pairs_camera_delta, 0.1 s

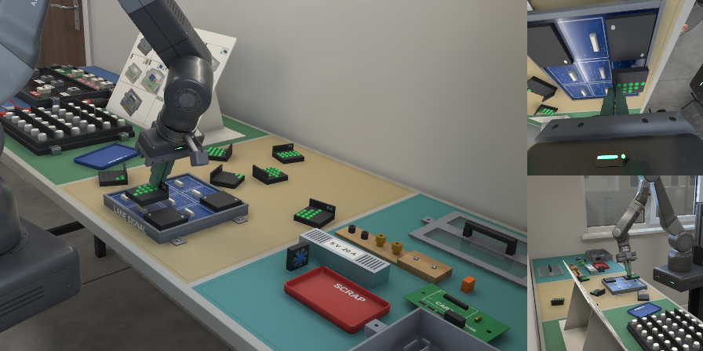R -199 6 1110, -35 67 66, -75 23 -63, 3. Base. Camera 1327, 5 -92 -38

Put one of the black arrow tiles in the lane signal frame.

position x=-1 y=+12 z=+4 grip=-3 | base forward=+0 left=+0 turn_left=+0.0
